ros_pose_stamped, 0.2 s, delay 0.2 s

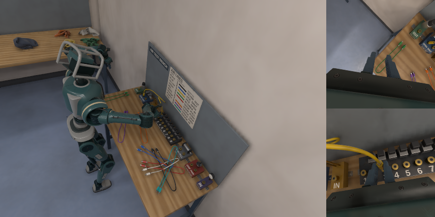R 574 -189 107, 70 0 -71, -2 -100 -1, 16. L 332 382 287, 25 15 -96, 49 -87 -1, 27. Base. Camera -131 -1118 1344, 44 56 -70, 85 -50 13
right_pose: {position: {x: 0.5739, y: -0.1891, z: 0.1073}, orientation: {x: -0.925, y: 0.010, z: -0.379, w: 0.004}}
right_gripper: {position: 0.0158}
left_pose: {position: {x: 0.3317, y: 0.3818, z: 0.2875}, orientation: {x: -0.958, y: -0.248, z: -0.141, w: 0.042}}
left_gripper: {position: 0.0268}
base: {forward: 0.0000, left: 0.0000, turn_left: 0.000}

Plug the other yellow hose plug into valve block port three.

right_pose: {position: {x: 0.5763, y: -0.1911, z: 0.0827}, orientation: {x: -0.925, y: 0.010, z: -0.379, w: 0.004}}
right_gripper: {position: 0.0002}
left_pose: {position: {x: 0.3315, y: 0.3820, z: 0.2869}, orientation: {x: -0.958, y: -0.248, z: -0.140, w: 0.042}}
